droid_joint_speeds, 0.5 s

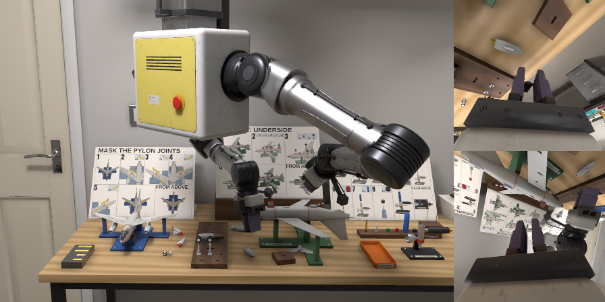R joints -13 71 -29 140 -130 32 -35, 293 -216 262, 37 65 -66, -92 16 -36, 12. L joints 46 11 -110 114 36 -73 -76, 186 -73 112, -4 -25 -97, -15 -96 25, 19. Torso joints 692. Base. Camera -791 -967 643, 68 70 -21, 72 -69 0

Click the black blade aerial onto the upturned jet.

[0.95, -0.43, -0.30, -0.06, 0.13, 1.09, -0.55, 0.87, 0.14, 0.22, 0.66, -0.38, 1.44, 0.28, -0.19, 1.00, 0.000, 0.000, 0.000, 0.000]
